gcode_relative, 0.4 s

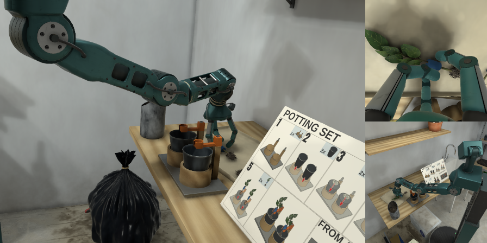R 694 -18 902, 3 -21 -98, -45 -87 17, 34, tips 0 18 125, 25 15 152, -25 15 152. Base. Camera -228 -717 1367, 68 66 -32, 71 -70 7

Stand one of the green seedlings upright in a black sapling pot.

G91 G1 X0.4 Y-0.1 Z0.1 A0.0 B0.0 C0.0 S24.4
M100 (thumb) 0.0 0.0 1.3
M100 (index) -5.9 -4.4 2.0
M100 (middle) 6.3 -3.6 2.0
